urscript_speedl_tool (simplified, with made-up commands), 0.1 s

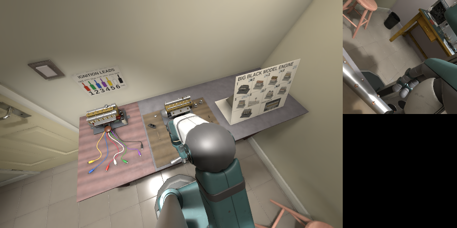R 58 755 144, -11 99 -4, 49 2 -87, 35, tips 15 22 124, 24 72 125, 6 72 125. Base. Head 71 60. Camera 1709, 0 87 50, 100 0 0

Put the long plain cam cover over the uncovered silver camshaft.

speedl(in_tool([0.000, 0.000, 0.000, 0.00, 0.00, 0.00]), a=5)
rq_move(161)
set_thumb([0.000, 0.000, 0.000])
set_index([0.000, 0.000, 0.000])
set_middle([0.000, 0.000, 0.000])
set_base([0.000, 0.000, 0.00])
set_head([0.00, 0.00])
